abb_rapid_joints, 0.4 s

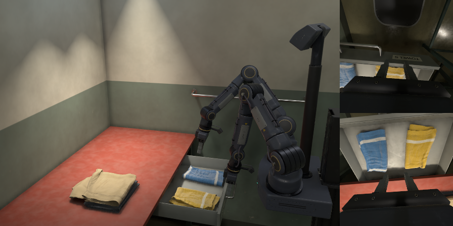R joints 3 38 15 102 -46 43 42, 508 -156 966, 18 1 -98, 0 100 1, 44. L joints -55 63 -23 125 58 2 -17, 316 16 831, 13 -1 -99, 0 100 -1, 41. Torso joints 582. Base. Camera 165 1553 1768, 28 -91 -32, -96 -29 -2
T_ROB_R: MoveAbsJ [2.9,37.9,15.0,101.7,-46.2,43.0,41.6], vmax, fine, tool0;
T_ROB_R: g_MoveTo 44.3;
T_ROB_L: MoveAbsJ [-54.9,63.3,-23.5,125.2,57.8,1.7,-16.7], vmax, fine, tool0;
T_ROB_L: g_MoveTo 40.9;
Set_torso [582.5];
Set_base [0.0,0.0,0.0];

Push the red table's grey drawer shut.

T_ROB_R: MoveAbsJ [8.7,29.0,15.8,111.0,-45.5,41.1,37.6], vmax, fine, tool0;
T_ROB_L: MoveAbsJ [-45.2,71.3,-12.9,121.4,55.3,-11.1,-15.6], vmax, fine, tool0;
